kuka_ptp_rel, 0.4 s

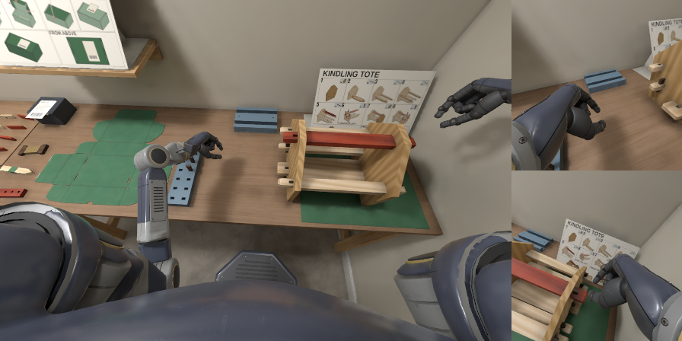R joints 74 67 -39 83 77 -97 1, 468 -441 1198, 0 35 -94, 100 -1 0, 7, tips 15 31 125, 15 62 125, 6 44 74, -10 40 66, -21 39 59. L joints 67 7 -55 105 45 -68 -3, 485 159 982, 11 -57 -81, -99 1 -15, 8, tips 15 -30 124, 15 -63 125, 6 -43 74, -10 -40 66, -21 -39 60. Torso joints 690. Base. Head 4 60. Camera 99 3 1534, 50 3 -87, 6 -100 0

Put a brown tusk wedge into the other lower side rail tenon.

R: GRIP(6.5)
L: PTP_REL {A1 7.73, A2 6.88, A3 3.64, A4 -4.63, A5 6.96, A6 -9.25, A7 -5.20}
